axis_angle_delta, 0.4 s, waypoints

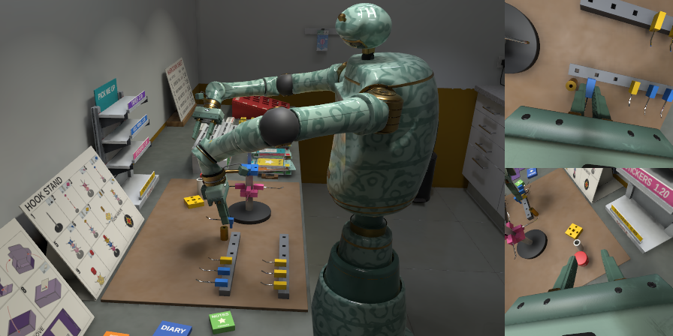R 621 -225 996, 22 67 -71, 95 -32 0, 45. L 474 243 903, -22 0 -98, 1 100 0, 13. Base. Camera 327 1412 1549, 5 -92 -38, -100 -6 0

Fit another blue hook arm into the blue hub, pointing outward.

right position: 0.0 -0.1 0.0
left position: 2.6 -10.9 9.0; rotation: 0.02 -0.97 0.26 4.1; gripper: 0.0
base: 0.0 0.0 0.0
